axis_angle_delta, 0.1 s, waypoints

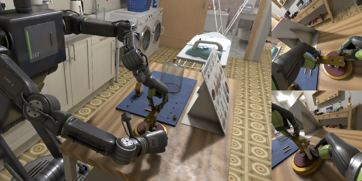R 636 -13 44, -25 81 -54, 88 42 21, 0, tips 18 38 125, 16 57 126, 6 44 75, -10 40 66, -21 39 59. L 602 67 115, 0 0 -100, -86 -50 0, 7, tips 15 -36 124, 24 -58 126, 6 -58 125, -10 -43 56, -22 -42 51. Base. Camera 814 -677 596, -34 81 -47, 91 41 6

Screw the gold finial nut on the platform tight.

right position: -0.3 -0.1 -1.3; rotation: -0.95 -0.31 -0.05 1.2; gripper: 1.0; thumb: -1.9 -1.3 -0.1; index: 0.0 0.0 0.0; middle: 0.0 0.0 0.0; ring: 0.0 0.1 0.0; little: 0.0 -0.1 0.0
left position: 0.0 0.0 -0.2; rotation: 0.01 0.01 -1.00 45.0; gripper: 0.0; thumb: 0.1 -1.1 -0.4; index: -0.1 0.5 -0.2; middle: 0.0 0.3 -0.2; ring: 0.0 -0.1 0.0; little: 0.0 0.0 0.0
base: 0.0 0.0 0.0
